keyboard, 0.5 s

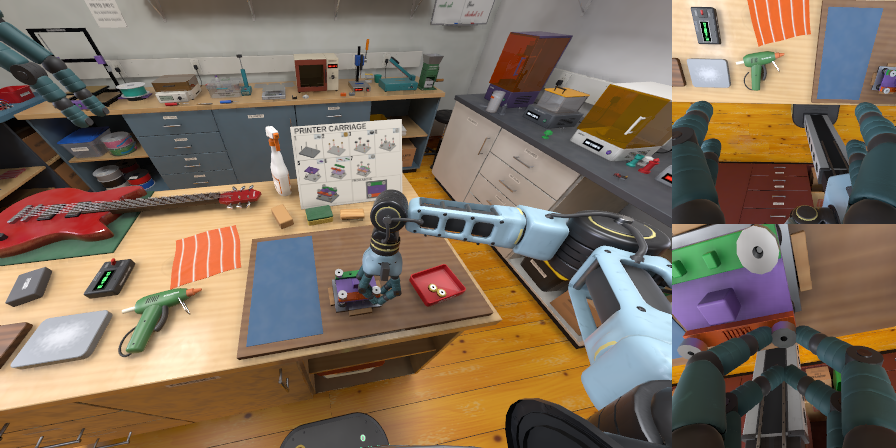R 98 497 256, -2 96 -28, 100 0 -8, 15, tips 18 -15 130, 19 15 131, -19 6 127, -19 -6 127. L -372 97 282, 0 100 0, 98 0 17, 112, tips 19 66 131, 19 -66 131, -19 -66 131, -19 66 131. Base. Head -10 45. Camera 1448, 0 71 70, 100 0 0

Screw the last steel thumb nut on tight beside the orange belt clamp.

R> a11 w12 e61 x14
